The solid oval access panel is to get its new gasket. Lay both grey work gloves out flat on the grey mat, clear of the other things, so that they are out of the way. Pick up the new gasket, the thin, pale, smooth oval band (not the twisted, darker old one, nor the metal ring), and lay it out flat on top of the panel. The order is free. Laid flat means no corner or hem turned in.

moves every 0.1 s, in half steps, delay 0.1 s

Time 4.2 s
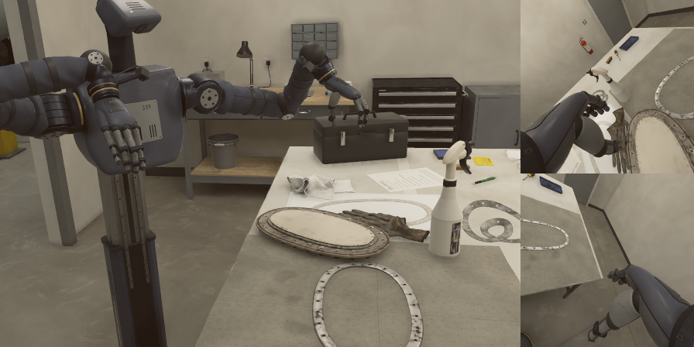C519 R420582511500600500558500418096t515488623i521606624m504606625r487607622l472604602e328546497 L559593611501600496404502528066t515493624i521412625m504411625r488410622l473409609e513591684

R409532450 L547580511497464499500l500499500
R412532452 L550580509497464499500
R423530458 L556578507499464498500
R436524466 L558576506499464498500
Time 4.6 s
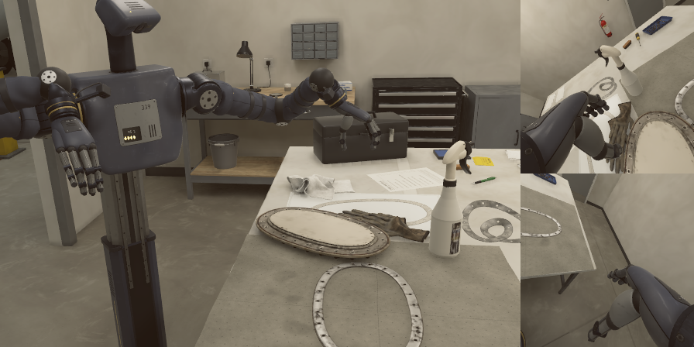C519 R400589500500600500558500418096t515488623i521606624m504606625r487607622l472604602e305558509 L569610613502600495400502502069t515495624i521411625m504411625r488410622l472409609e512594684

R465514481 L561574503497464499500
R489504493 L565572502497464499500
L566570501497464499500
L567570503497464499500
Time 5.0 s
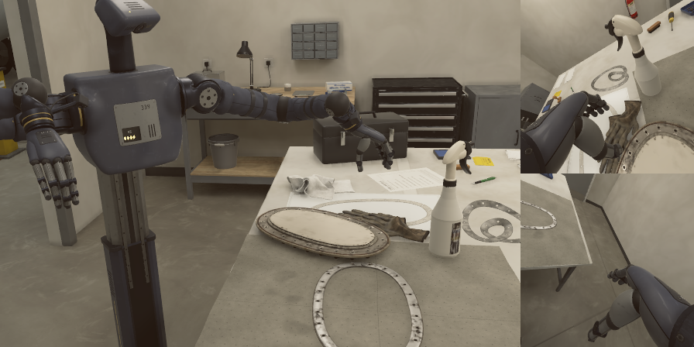C519 R393592497500600500558500418096t515488623i521606624m504606625r487607622l472604602e300561513 L583626614504600495403503475069t515495624i521411625m504411625r488410622l472408608e516591679

L565570502497464499500
L561572499497464499500
L555576499497470499500
R500500500 L547580500499480498500
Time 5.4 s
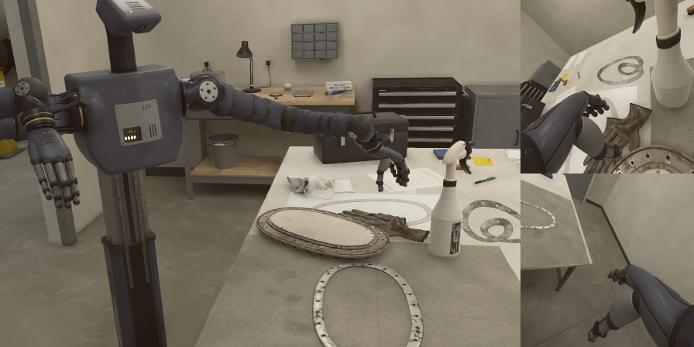C519 R393592497500600500558500418096t515488623i521606624m504606625r487607622l472604602e300561513 L596642615505600495413502451069t515495624i521411625m504411625r488410622l472408608e519602665

L532578501499490498500
L517568500
L507540502
hold
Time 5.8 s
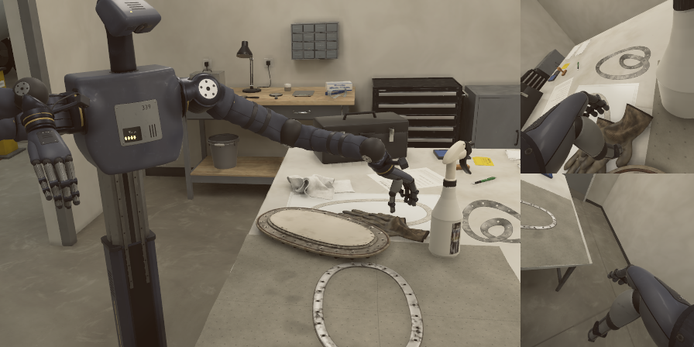C519 R394592497500600500558500418096t515488623i521606624m504606625r487607622l472604602e300561513 L602658615506600495416502445069t515495624i521411625m504411625r488410622l472408608e518608658

hold
hold
hold
hold
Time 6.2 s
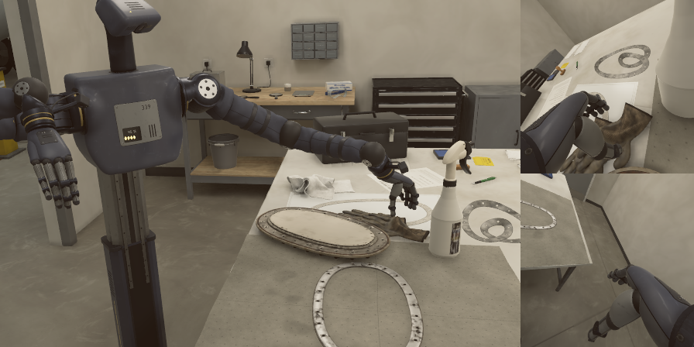C519 R393592497500600500558500418096t515488623i521606624m504606625r487607622l472604602e300561513 L602658615506600495416502445069t515495624i521411625m504411625r488410622l472408608e518608658

L503526497
L505550492
L506556487
L507550489
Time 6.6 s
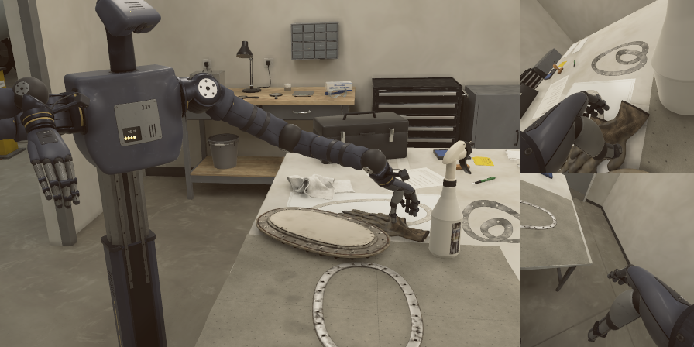C519 R393592497500600500558500418096t515488623i521606624m504606625r487607622l472604602e300561513 L603667613506600494416502445069t515495624i521411625m504411625r488410622l472408608e517611654

L506540493
L502528495
L501514497
L500506500
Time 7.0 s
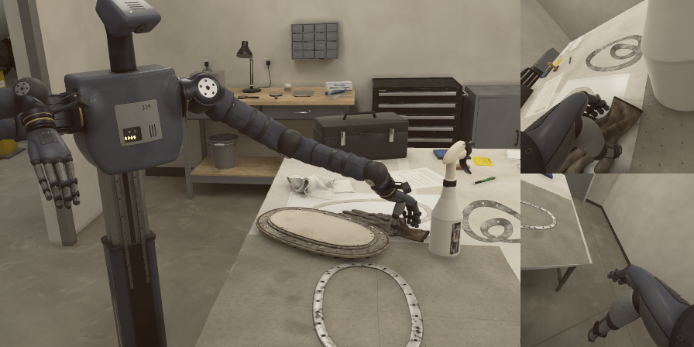C519 R394592497500600500558500418096t515488623i521606624m504606625r487607622l472604602e300561513 L604673612506600495416502445069t515495624i521411625m504411625r488410622l472408608e516613650

hold
Lt500495500i500505500m500504500r500504500l500506501
Lt500494500i500506500m500505500r500505500l500507501
Lt500494500m500505500r500505500
Lt500495500i500505500m500505500r500505500l500504500
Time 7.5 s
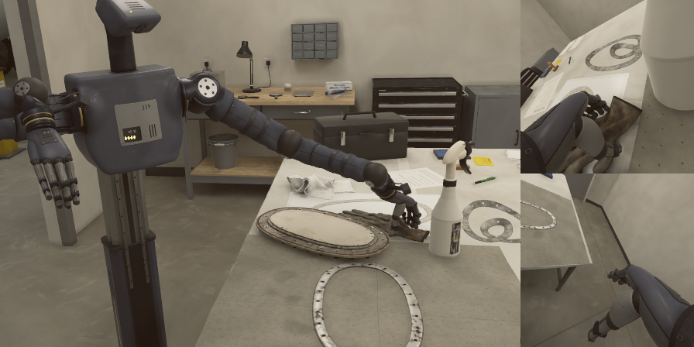C519 R394592497500600500558500418096t515488623i521606624m504606625r487607622l472604602e300561513 L604674612506600495416502445061t515491624i521416625m504415625r488414622l472415609e516613650

Lt500495500i500505500m500505500r500505500l500504500
Li500505500m500505500r500505500l500504500
Lt500496500i500505500m500505500r500505500l500504500
Lt500496500i500505500m500505500r500505500l500504500
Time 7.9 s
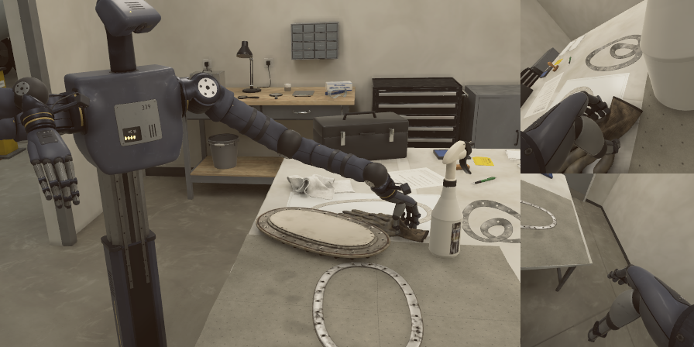C519 R394592497500600500558500418096t515488623i521606624m504606625r487607622l472604602e300561513 L604673612506600495416502445050t515486624i521421625m504420625r488419622l472419609e516613650

Lt500496500i500505500m500505500r500505500l500504500
Lt500496500i500505500m500505500r500505500l500504500
Lt500496500i500505500m500505500r500505500l500504500
Lt500496500i500505500m500505500r500505500l500504500
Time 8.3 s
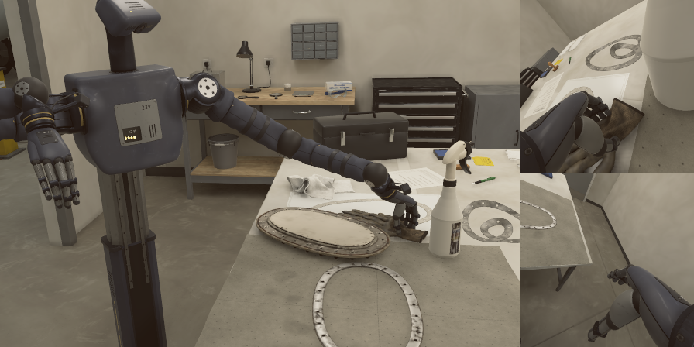C519 R394592497500600500558500418096t515488623i521606624m504606625r487607622l472604602e300561513 L604673612506600495416502445040t515482624i521427625m504426625r488425622l472424609e516613650

Lt500496500i500505500m500505500r500505500l500504500
Lt500496500i500505500m500505500r500505500l500505500
Lt500496500i500505500m500505500r500505500l500505500
Lt500496500i500505500m500505500r500505500l500505500
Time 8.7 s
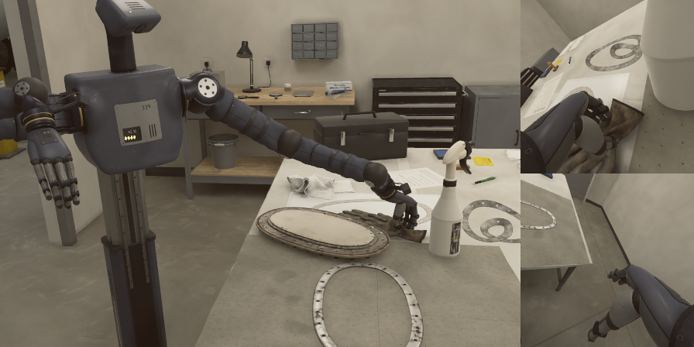C519 R394592497500600500558500418096t515488623i521606624m504606625r487607622l472604602e300561513 L604673612506600495416502445030t515478624i521433625m504432625r488431622l472430609e516613650

Lt500495500i500505500m500505500r500506500l500505500
Lt500495500i500505500m500505500r500506500l500506500
Lt500495500i500505500m500506500r500506500l500506500
Lt500494500i500505500m500506500r500506499l500506500
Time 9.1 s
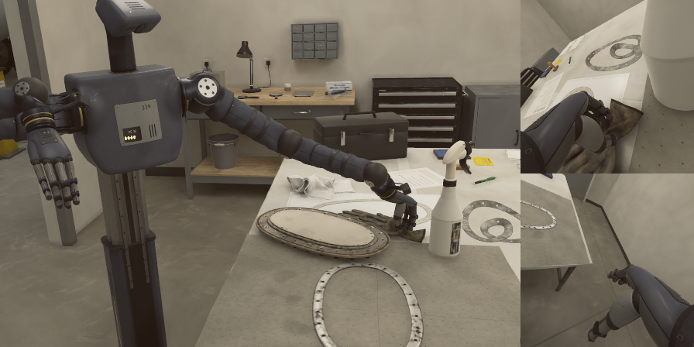C519 R394592497500600500558500418096t515488623i521606624m504606625r487607622l472604602e300561513 L604673612506600495416502445020t515474625i521439626m504438626r488436622l472436609e516613650

Lt500494500i500506500m500506500r500506499l500506500
Lt500494500i500506500m500506500r500506499l501506500
Lt500493500i500506500m500506500r500505500l501506500
Lt500493499i500507499m500506499r500505500l501506500
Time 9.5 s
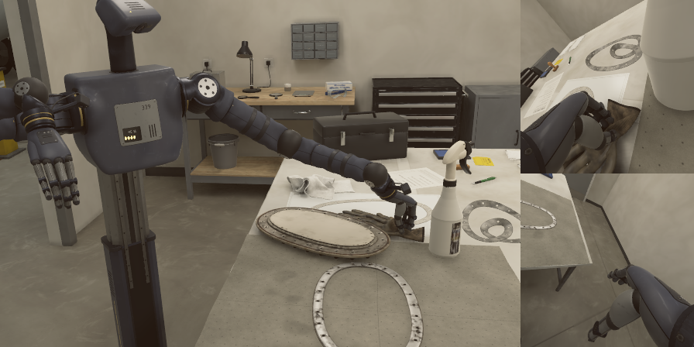C519 R394592497500600500558500418096t515488623i521606624m504606625r487607622l472604602e300561513 L604673612506600495416502445008t515469625i521445626m504446626r487443622l472444610e516613650

Lt500493500i500507499m500506500r500505500l500506500
Lt500493499i500506498m500505499r500506500
Lt500493499i500504499m500504500r500506500
Lt500494498i500501499m500502499r500506499
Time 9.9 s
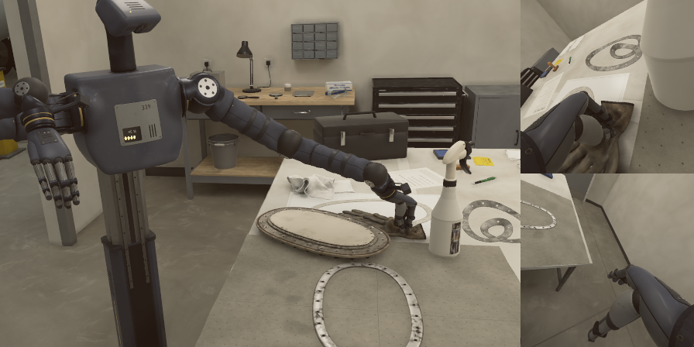C519 R393592497500600500558500418096t515488623i521606624m504606625r487607622l472604602e300561513 L604673612506600495416502445000t515465626i521450625m504451626r487448622l472450610e516613650

Lt501479492i499509496m500505497
Lt504464483i498518491m501510494
Lt506454474i497523488m501512493
hold
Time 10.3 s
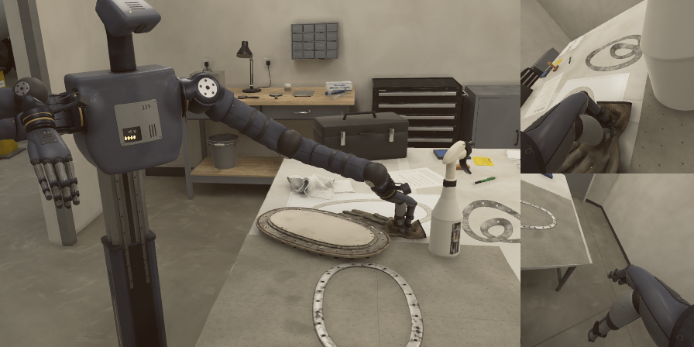C519 R393592497500600500558500418096t515488623i521606624m504606625r487607622l472604602e300561513 L604673612506600495416502445000t515464625i521450625m504453625r487452622l472451610e516613650

L498496501
L500478506
L501454515
L494432524t506456475i497525487m500513493e508470546
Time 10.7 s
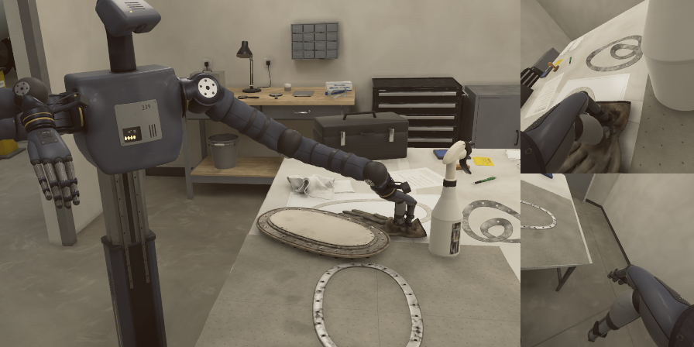C519 R394592497500600500558500418096t515488623i521606624m504606625r487607622l472604602e300561513 L604670613506600495416502445000t516462625i521450626m505452626r487452622l472451610e517612653

L485418529e508464557
L475412531t506456474e504460563
L467416527i497526486e501460559
L478446515e501470538
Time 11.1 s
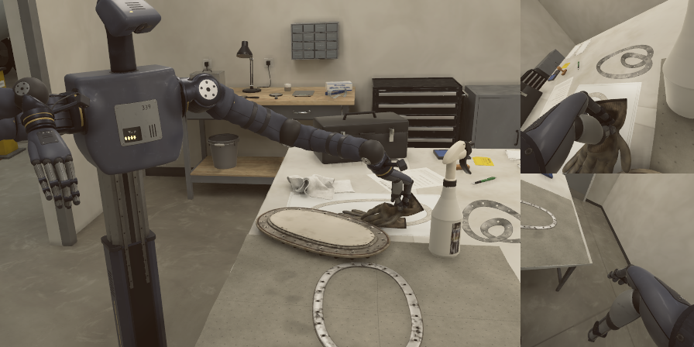C519 R394592497500600500558500418096t515488623i521606624m504606625r487607622l472604602e300561513 L601653619507600495417503445000t516462625i521449626m505452626r487452621l472451610e517603666

L491482505
hold
hold
hold
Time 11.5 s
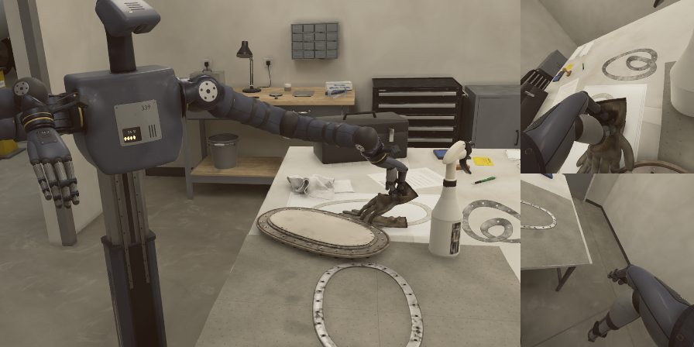C519 R393592497500600500558500418096t515488623i521606624m504606625r487607622l472604602e300561513 L599648620506600494416502445000t516462625i521449626m505452626r487452621l472451610e518602668

hold
hold
hold
hold
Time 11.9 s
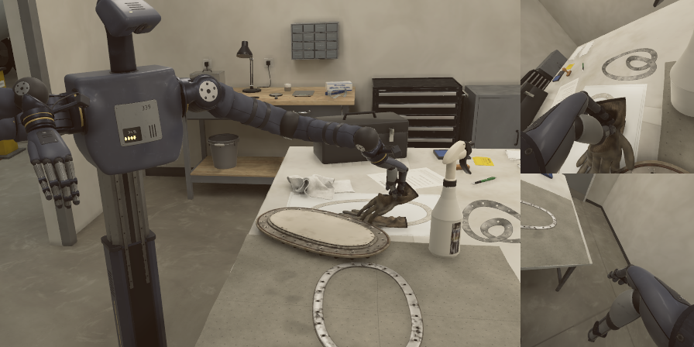C519 R393592497500600500558500418096t515488623i521606624m504606625r487607622l472604602e300561513 L598648620506600494417502445000t516461625i521449626m505452626r487452621l472451610e518602668

L501500502
hold
hold
hold
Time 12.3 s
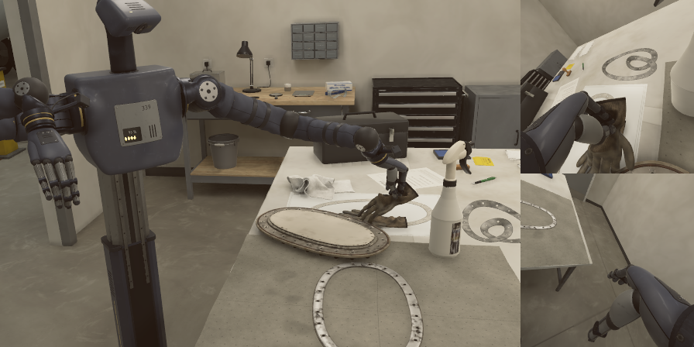C519 R394592497500600500558500418096t515488623i521606624m504606625r487607622l472604602e300561513 L599648621506600494417502445000t516461625i521449626m505452626r487452621l472451610e517602668

hold
Lm501514492
hold
hold
hold
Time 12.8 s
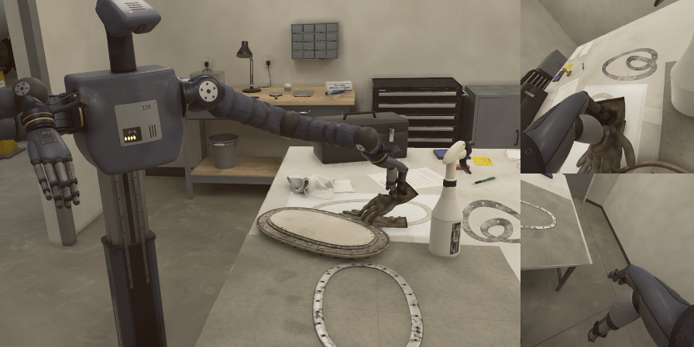C519 R394592497500600500558500418096t515488623i521606624m504606625r487607622l472604602e300561513 L599648621506600494417502445000t516460624i521448626m503453626r487452621l472451610e517602668

hold
Lm502511493
hold
Lt505458475
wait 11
L472484481
L442466459
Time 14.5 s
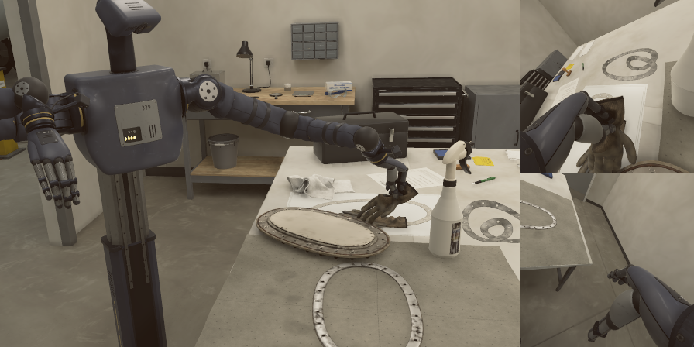C519 R394592497500600500558500418096t515488623i521606624m504606625r487607622l472604602e300561513 L598648620506600495417502445000t516459624i522447627m504454625r487452621l472451610e517602668

L426456450500510500500
L420452446498520501500i496529485
L418454445498526501500
L420454444496526500500e500486513
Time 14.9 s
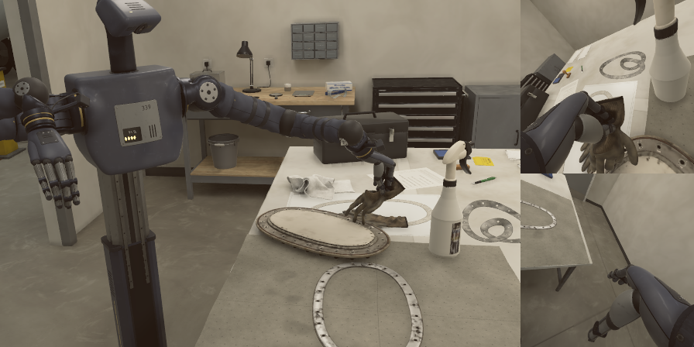C519 R393592497500600500558500418096t515488623i521606624m504606625r487607622l472604602e300561513 L582639609506600493412502453000t517459624i522447627m504454625r487452621l472451610e517600671

L421456442496526500500e503488503
L421462437498528501500
L421470431498528501500
L422476427496528501500
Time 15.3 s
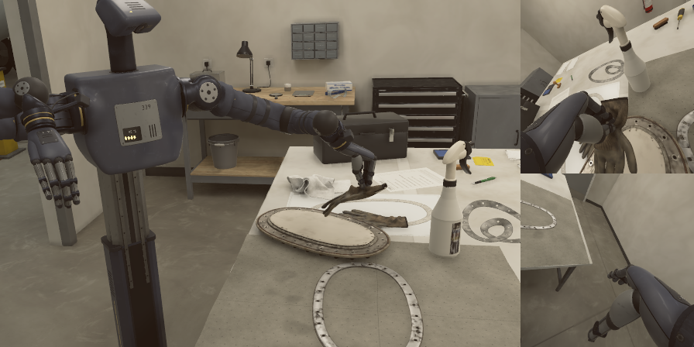C519 R394592497500600500558500418096t515488623i521606624m504606625r487607622l472604602e300561513 L565630596506599490404503472000t517458624i523446627m504455625r487453621l472451610e517600669

L427484423496528501500
L430494421496526501500
L435502417497526499500
L437510415497526499500
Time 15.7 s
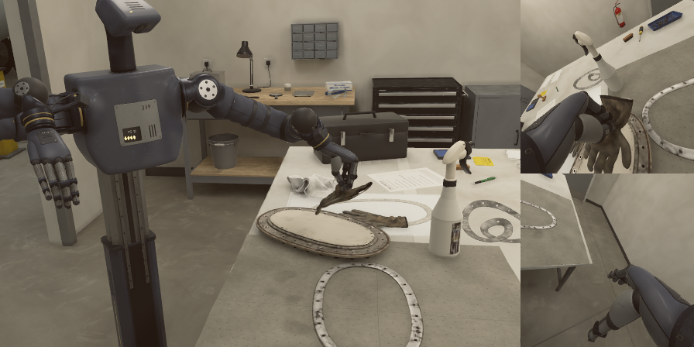C519 R393592497500600500558500418096t515488623i521606624m504606625r487607622l472604602e300561513 L549627579503599487400502491000t517458624i523446627m504455625r487453621l472451610e518607658

L438514412496528500500
L440514411496528500500e494526438
L440514413496526500500e494522436
L440514413497526499500
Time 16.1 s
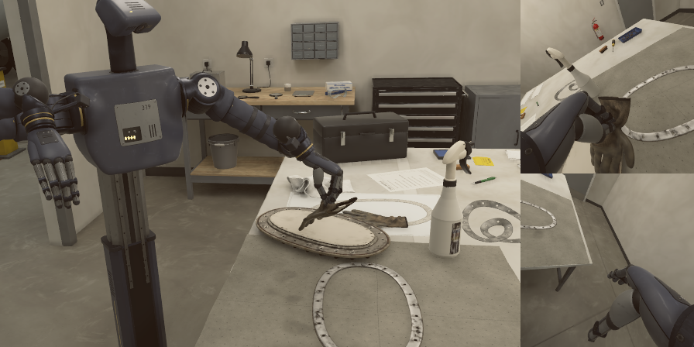C519 R394592497500600500558500418096t515488623i521606624m504606625r487607622l472604602e300561513 L536630559501599485401503512000t517457624i523446627m504455625r487453621l472451610e517614643

L440516413498528501500
L442516413496526501500
L440516413496526500500
L440514413496526500500
